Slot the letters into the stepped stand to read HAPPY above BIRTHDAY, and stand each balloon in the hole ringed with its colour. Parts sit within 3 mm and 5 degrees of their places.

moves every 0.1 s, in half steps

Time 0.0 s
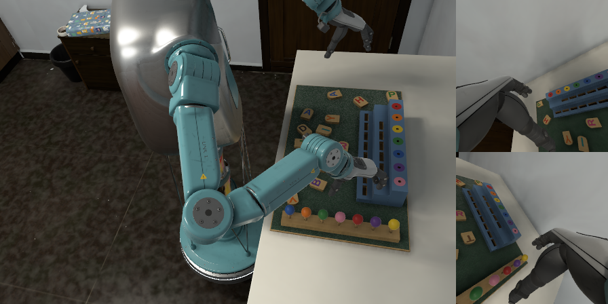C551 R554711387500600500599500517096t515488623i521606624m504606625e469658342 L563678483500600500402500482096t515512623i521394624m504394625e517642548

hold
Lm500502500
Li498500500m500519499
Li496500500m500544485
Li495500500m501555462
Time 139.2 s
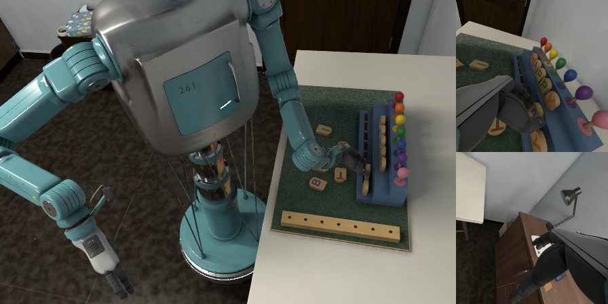C551 R408711340500600500553500415096t515488623i521606624m504606625e334658401 L575750430578552465478470407019t515476624i515430626m507455563e517707490

Lt500494499
Lm500500502
hold
hold
L498502500504498501500
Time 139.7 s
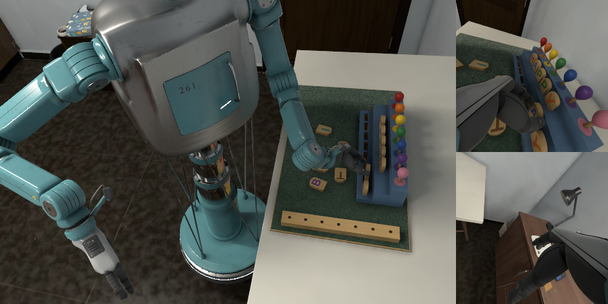C551 R408711340500600500553500415096t515488623i521606624m504606625e334658401 L575750430578552465478470407019t515476624i515430626m506455565e517707490

L496504499510498503500
L496506497510498503500
L498508498506498503500
L500506500
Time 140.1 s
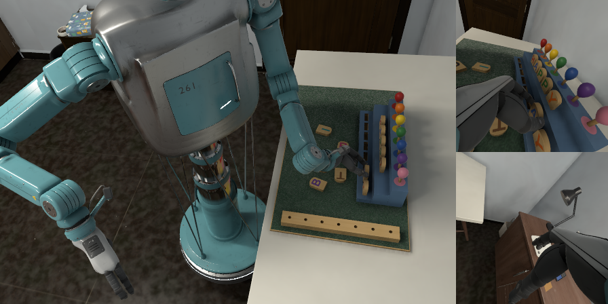C551 R408711340500600500553500415096t515488623i521606624m504606625e334658401 L574752430577555469480475405019t515476624i515430626m506455565e517707487

L502504502502500500500
L500504502506500499500
L500508498510500497500
L499510494513500496500
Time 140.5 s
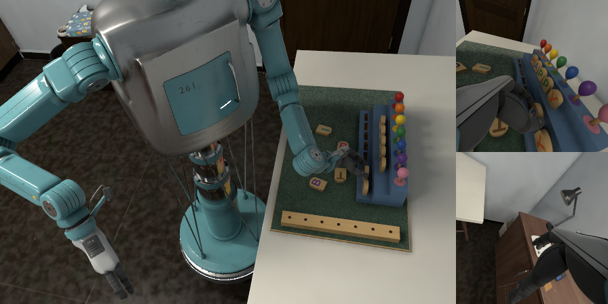C551 R408711340500600500553500415096t515488623i521606624m504606625e334658401 L574753430578556471480479404019t515477624i516430626m506455565e517707486

L499510494
L499508496
hold
hold
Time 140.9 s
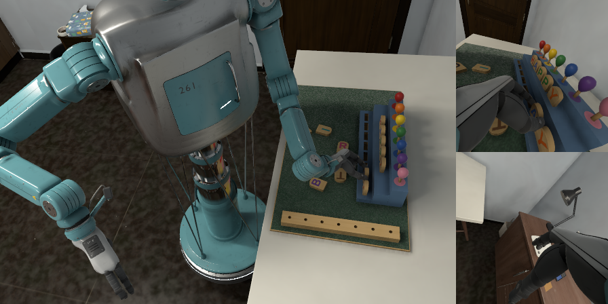C551 R408711340500600500553500415096t515488623i521606624m504606625e334658401 L574755429579556473480482404019t515476624i516430626m506455565e516707483

hold
L500502502t501496499i500504499
Lt500499500i500501500
L501500504t500501500i500499500
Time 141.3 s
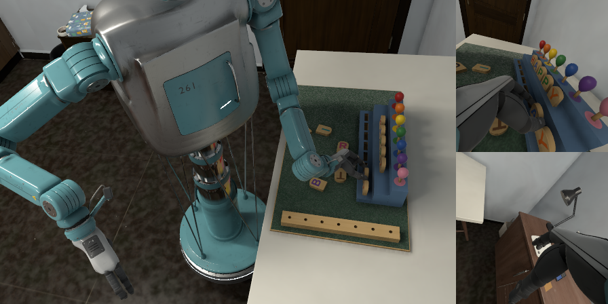C551 R408711340500600500553500415096t515488623i521606624m504606625e334658401 L574755429579556473480482404020t515477624i516430626m506455565e516707483

L499496504t500501500i500498500
L493484505t500502500i500497500
L483470510502502500500t500502500i500497500
L466464532504512499500t500502500m500501502e496506558
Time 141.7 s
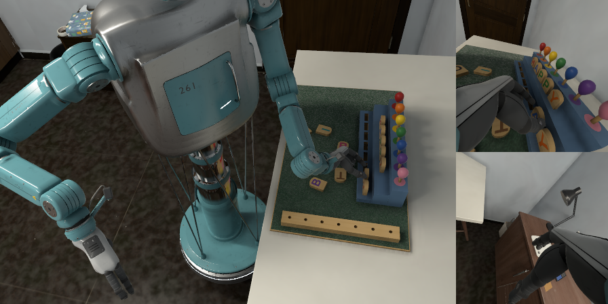C551 R408711340500600500553500415096t515488623i521606624m504606625e334658401 L573752430578556473480482404023t515479625i516427626m506455565e516707486

L452470558506522499500m500501505e493508596
L443484583508528499500m500501507e468504621
L439494595508528499500e445496630
L440500601508526497500m500500504e451482631
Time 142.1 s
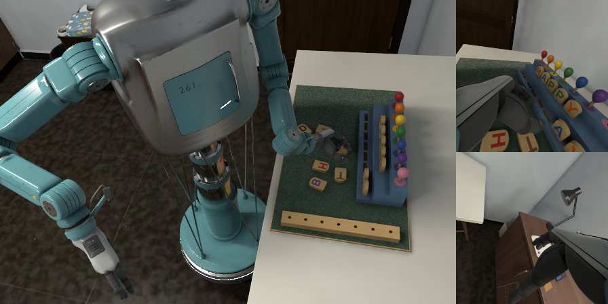C551 R408711340500600500553500415096t515488623i521606624m504606625e334657401 L561747445572558462462487408024t515480625i516426626m506456572e509708509

L440506601508526497500e473468626
L442510601508526497500e490456620
L442514601508526497500e500446611
L442516601508526499500m500500501e503440599
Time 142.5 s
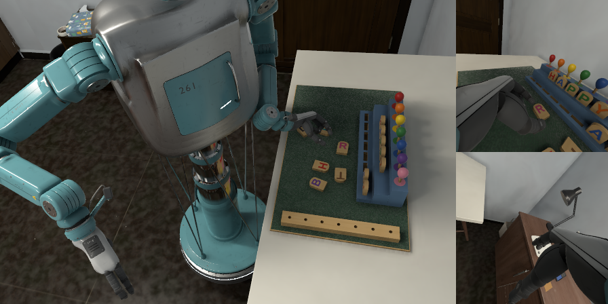C551 R408711340500600500553500415096t515488623i521606624m504606625e334658401 L548749466565559453446493416024t515480625i516426626m506456574e506699534

L443520599508526499500e507438588
L447524596508526499500e509442572
L452528589508524499500e511450556
L463530568506520499500
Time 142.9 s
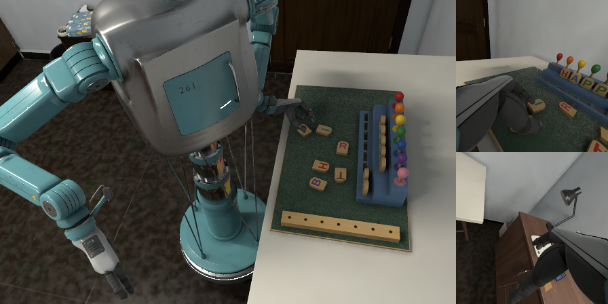C551 R408711340500600500553500415096t515488623i521606624m504606625e334658401 L537754485556562445431498428024t515480625i516426626m506456574e507687549

L476530543504514499500
L489520521
hold
hold
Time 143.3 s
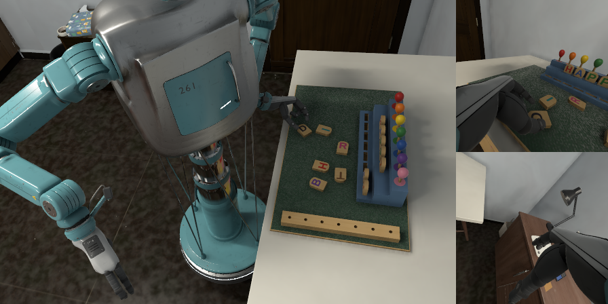C551 R408711340500600500553500415096t515488623i521606624m504606625e334658401 L533758491553562443427500432024t515480625i516426626m506456574e507685551

L500500500
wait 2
L500512500502502502500t500502500i499498500
L502524500502504502500
L502530500t500502500i500498500
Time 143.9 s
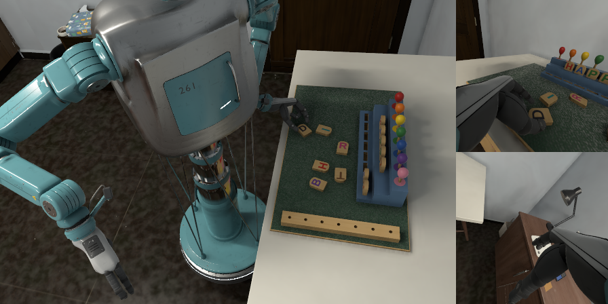C551 R408711340500600500553500415096t515488623i521606624m504606625e334658401 L533761491552563443426500433026t515482625i515425626m506456574e508686551

L500526500
L500516500
hold
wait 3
Lt500494500i500506500
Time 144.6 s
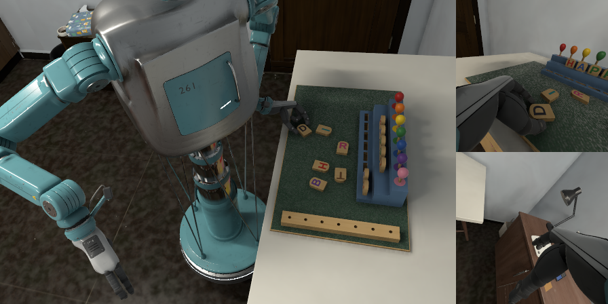C551 R408711340500600500553500415096t515488623i521606624m504606625e334658401 L533764491551563442425500433027t515482625i515424626m506456574e507687549

L500502500
Lt500494500i500506500
Lt500495500i500506500
Lt500497499i500504499
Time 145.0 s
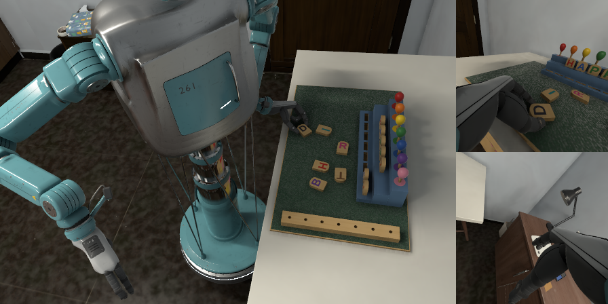C551 R408711340500600500553500415096t515488623i521606624m504606625e334658401 L533764491551563442425500433020t515478625i515429626m506456574e507687549

Lt501492498i501508498m500500497
Lt500490497i501510497
L500498500t500494499i500505499m500500497
L500480500500502498500m500500497
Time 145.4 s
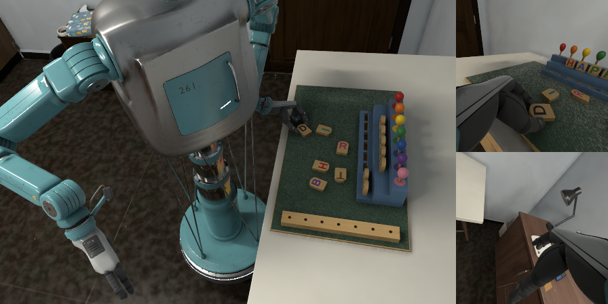C551 R408711340500600500553500415096t515488623i521606624m504606625e334658401 L533764491551563442425500433019t515477624i515430625m507456572e507687549

L502462498504506497500m500500497
L509448489516520486500m500500497
L519444476530536474500
L527448465539546465500m500500497e551488499
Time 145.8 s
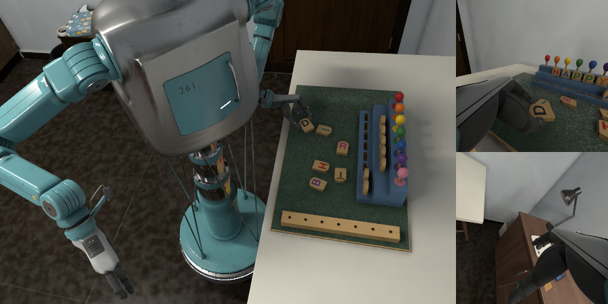C551 R408711340500600500553500415096t515488623i521606624m504606625e334658401 L536754488549566443416519449019t515477624i515430625m507456568e511684552

L534456456541550463500
L541464451543552463500i501506499m500499498
L541470447543552463500
L544474443543552463500
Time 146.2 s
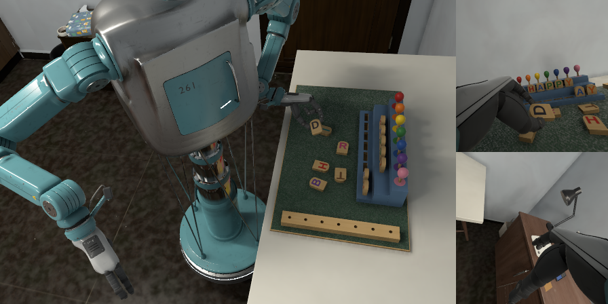C551 R408711340500600500553500415096t515488623i521606624m504606625e335657401 L544746477546571447414550492020t515477624i515430625m507455565e524681551

L546478441543552463500
L548482440541552463500
L548486440541550463500
L548490438543550463500t500493499
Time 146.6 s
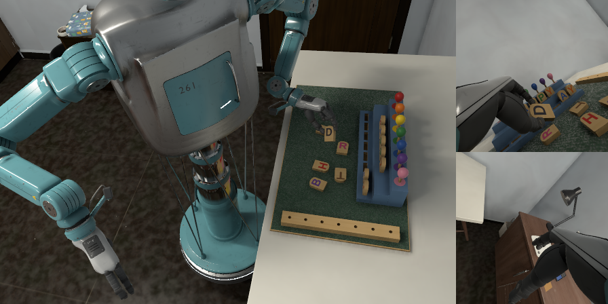C551 R408711340500600500553500415096t515488623i521606624m504606625e335657401 L553743467547574452432565533020t515478624i515430625m507455565e538677547

L548492438543552463500t500494499
L550496438543552463500t500493499i501507499m500500499
L550500440543552463500t500492498i501508498
L550504442543552463500t500490498i501510498m500500498
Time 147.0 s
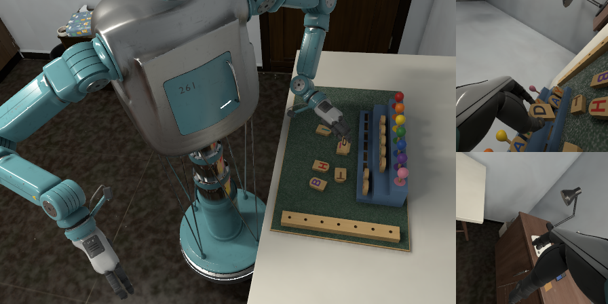C551 R408711340500600500553500415096t515488623i521606624m504606625e334657401 L564743453550576458474559576019t515477624i515430625m507455565e550670541

L550510444543550463500t500489498i501511498
L549518448541548465500t501487497i502512497
L544524453538546469500
L537530464529534478500
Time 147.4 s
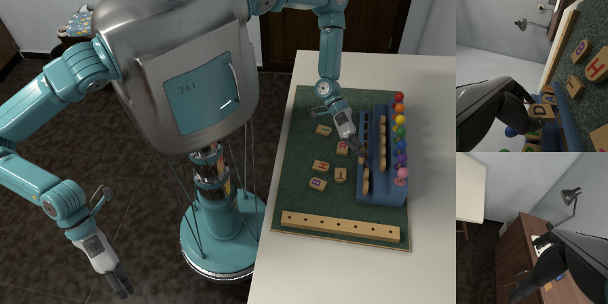C551 R408711340500600500553500415096t515488623i521606624m504606625e335657401 L575747443556574462515536592019t515477624i516431625m507455563e557667534

L527530477518520486500
L515520490507510495500m500500499
Lt501489498i501510498
Lt500494499i500506499
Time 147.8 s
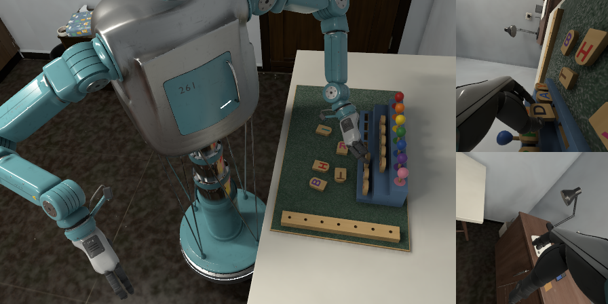C551 R408711340500600500553500415096t515488623i521606624m504606625e335657401 L578750441556574462522530593019t515477624i516430625m507455563e558669532

Lt500495499i500505499m500500501
hold
Lm500500502
Lt501494499
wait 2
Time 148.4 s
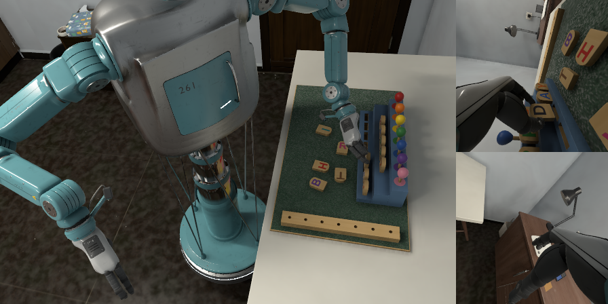C551 R408711340500600500553500415096t515488623i521606624m504606625e334657401 L578750441556574462522530593020t515477624i515430625m507455565e558669532

L498504500500498500500
L498508498498496500500
L498510498
L500510498498498498500
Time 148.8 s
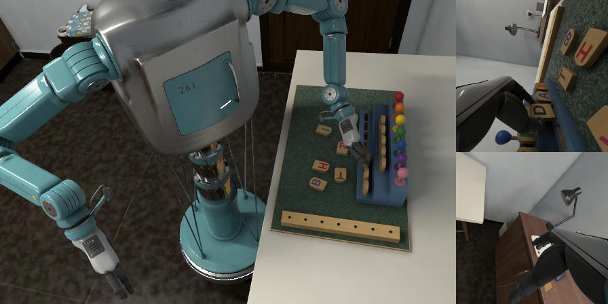C551 R408711340500600500553500415096t515488623i521606624m504606625e334657401 L577751440556574463521531593020t515477624i515430625m507455565e557671531

L500508500
L500504502502500500500
L500504502506500499500
L500506498510500497500
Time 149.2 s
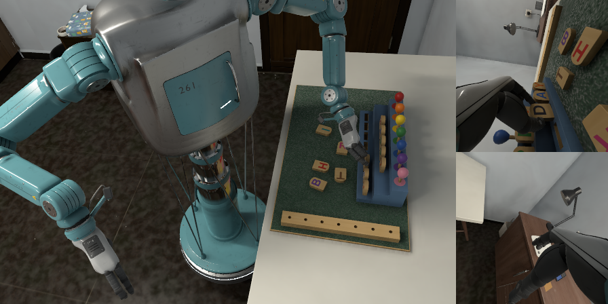C551 R408711340500600500553500415096t515488623i521606624m504606625e334657401 L578753441557574464520530593020t515477624i515430625m507455565e556672531

L499508494512500498500
L499510494510500497500
L499512496
hold
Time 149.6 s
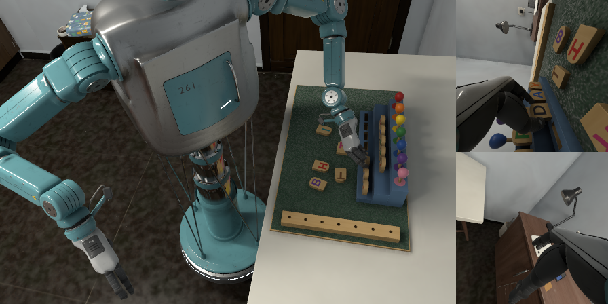C551 R408711340500600500553500415096t515488623i521606624m504606625e335657401 L577755440559575469521523595020t515477624i515430625m507455565e557673530

Lt500494499
hold
hold
L500500502t500496499i501504499
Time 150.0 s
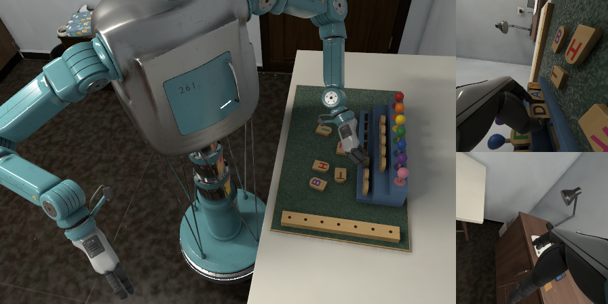C551 R408711340500600500553500415096t515488623i521606624m504606625e334657401 L577755440559575469521523595020t515477624i515430625m507455565e556673529

Lt500499500i500501500
L499498504t500501500i500499500
L499496504t500501500i500499500
L491482505t500502500i500498500
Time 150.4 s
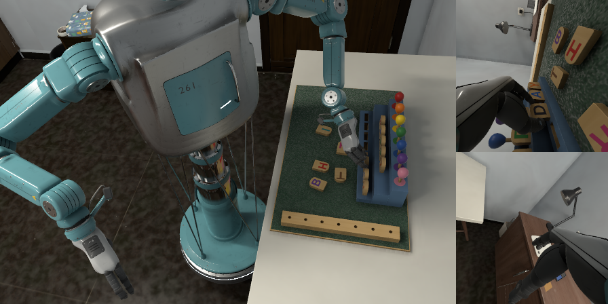C551 R408711340500600500553500415096t515488623i521606624m504606625e334657401 L577755440559575469521523595022t515479624i515429625m507455565e557673530

L483466506501502506500
L471462506507506527500m500500502
L461468505512512550500i500499500m500501505
L455480504518514565500i500499500m500501507
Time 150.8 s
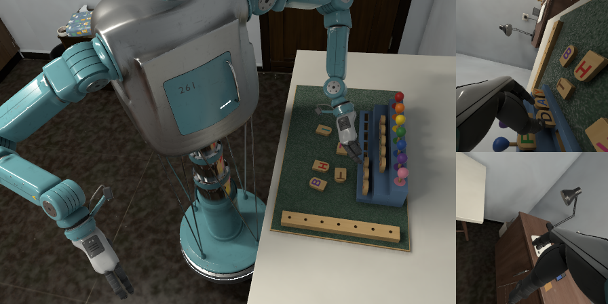C551 R408711340500600500553500415096t515488623i521606624m504606625e334657401 L571748442543585470521523595023t515480624i515427625m507456567e561663531

L453492504521514567500
L459500503520512561500m500500504
L466506502519510553500m500500503
L463514503525508556500e518500458
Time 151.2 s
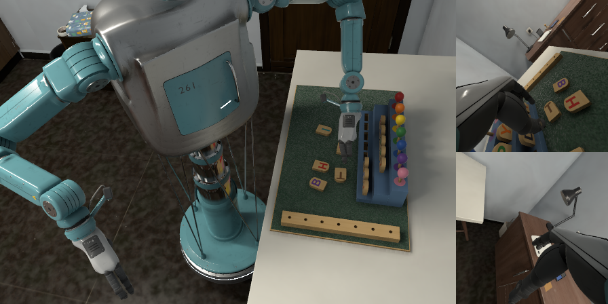C551 R408711340500600500553500415096t515488623i521606624m504606625e334657401 L562748442505598479520519596024t515480624i515426625m507456572e567656526

L459522503532508561500
L459532503536510563500
L464536499535510559500
L472536500527506544500
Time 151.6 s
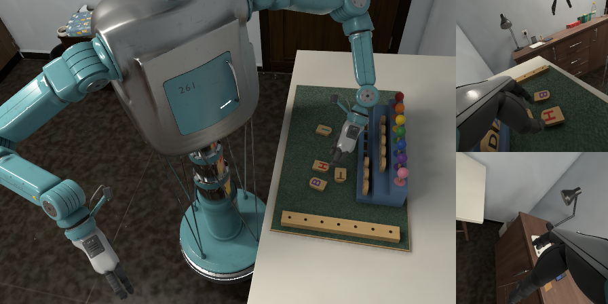C551 R408711340500600500553500415096t515488623i521606624m504606625e334657401 L551754444458591504521505598024t515480624i515426625m507457574e568663514

L482530500517504526500
L492518501508502513500
hold
hold
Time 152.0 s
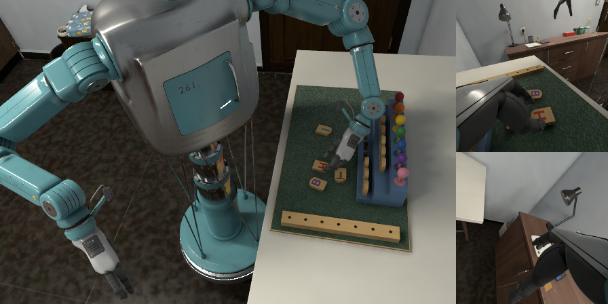C551 R408711340500600500553500415096t515488623i521606624m504606625e334657401 L548758444446584512522500598024t515480624i515426625m507457574e567669509

hold
hold
L500514498500504498500t500503500i500497500
L498526498
L498530498500504500500i500498500
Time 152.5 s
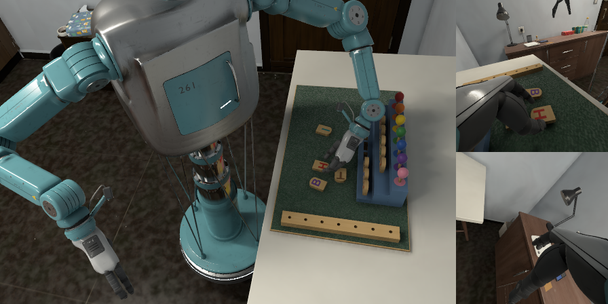C551 R408711340500600500553500415096t515488623i521606624m504606625e334657401 L548760444447584513524500597027t515482624i515424625m507457574e566671507

L500526500
L500516500
hold
hold
hold
